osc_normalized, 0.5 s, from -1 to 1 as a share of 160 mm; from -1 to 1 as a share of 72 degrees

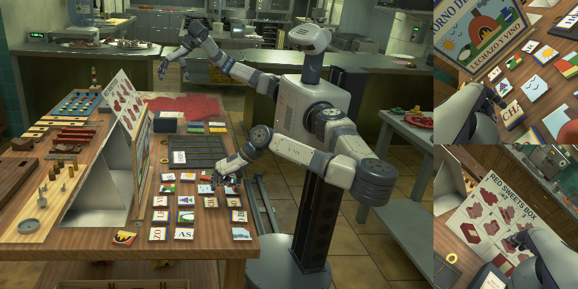R 534 -324 283, 0 0 -100, 100 0 0, 96, tips 15 -12 123, 21 106 124, 4 106 125, -13 107 122, -28 104 102. L 438 260 66, 1 0 -100, -97 24 -1, 40, tips 15 -9 125, 15 -85 126, 6 -43 74, -10 -41 66, -21 -40 59. Base. Camera 718 1161 667, -24 -87 -43, -97 23 6

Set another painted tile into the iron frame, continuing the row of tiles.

[0.000, 0.000, 0.000, 0.000, 0.000, 0.000, -1.00, 0.000, 0.000, 0.000, 0.000, 0.000, 0.000, 0.000, 0.000, 0.000, 0.000, 0.000, 0.000, 0.000, 0.000, 0.000, -0.139, 0.466, -0.153, -0.001, 0.007, -0.017, 0.16, 0.000, 0.000, 0.000, 0.000, 0.000, 0.000, 0.000, 0.000, 0.000, 0.000, 0.000, 0.000, 0.000, 0.000, 0.000, 0.000, 0.000, 0.000]
